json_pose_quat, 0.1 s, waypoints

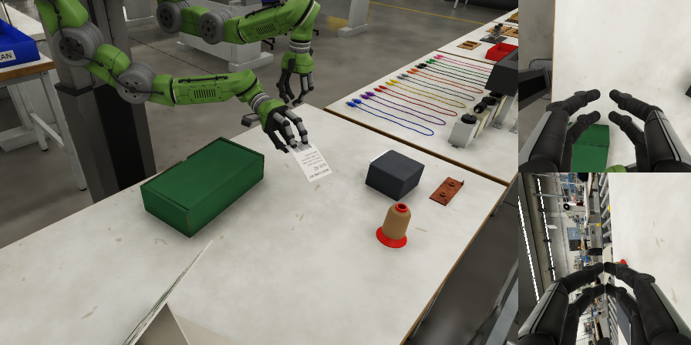R 699 -29 174, 89 -37 -27, -25 11 -96, 0, tips 19 -7 146, 18 5 146, -18 6 146, -18 -6 146. L 569 193 181, -2 -2 -100, 100 0 -2, 12, tips 18 14 147, 18 -14 147, -18 -14 147, -18 14 147. Base. Camera 1025 -749 663, -42 69 -60, 84 54 3
{"right": {"position": [0.699, -0.029, 0.174], "rotation": [0.336, -0.443, 0.664, -0.500], "gripper": 0.000, "thumb": [0.019, -0.007, 0.146], "index": [0.018, 0.005, 0.146], "middle": [-0.018, 0.006, 0.146], "ring": [-0.018, -0.006, 0.146]}, "left": {"position": [0.569, 0.193, 0.181], "rotation": [0.001, 0.708, 0.706, -0.011], "gripper": 0.012, "thumb": [0.018, 0.014, 0.147], "index": [0.018, -0.014, 0.147], "middle": [-0.018, -0.014, 0.147], "ring": [-0.018, 0.014, 0.147]}, "base": [0.000, 0.000, 0.000]}

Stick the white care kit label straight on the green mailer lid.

{"right": {"position": [0.699, -0.030, 0.174], "rotation": [0.334, -0.444, 0.664, -0.501], "thumb": [0.019, 0.001, 0.142], "index": [0.018, -0.006, 0.141], "middle": [-0.018, -0.007, 0.140], "ring": [-0.018, 0.007, 0.140]}, "left": {"position": [0.569, 0.192, 0.181], "rotation": [0.007, 0.706, 0.708, -0.013], "gripper": 0.013, "middle": [-0.018, -0.013, 0.146]}, "base": [-0.049, -0.058, -0.060]}
